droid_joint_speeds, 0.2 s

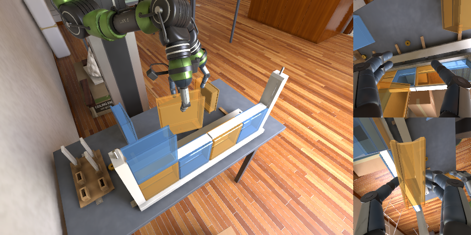R joints -27 22 84 -22 -81 -138, 590 4 336, -10 4 -99, -95 28 11, 44, tips 0 -31 145, 12 30 146, -12 30 146. L joints -19 -2 102 -33 -92 -96, 463 137 252, 2 -14 -99, 39 91 -12, 81, tips 0 49 145, 12 -48 147, -12 -49 147. Torso joints 835. Base. Camera 935 -214 706, -58 34 -74, 53 84 -3

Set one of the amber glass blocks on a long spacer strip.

[0.06, 0.39, -0.63, 0.25, 0.46, -0.56, 0.77, 0.000, 0.000, 0.000, 0.000, 0.000, 0.000, 0.000, 0.000, 0.000, -0.01, 0.00, 0.01, 0.00, -0.01, 0.00, 0.36, 0.000, 0.000, 0.000, 0.000, 0.000, 0.000, 0.000, 0.000, 0.000, 0.000, 0.000, 0.000, 0.00]
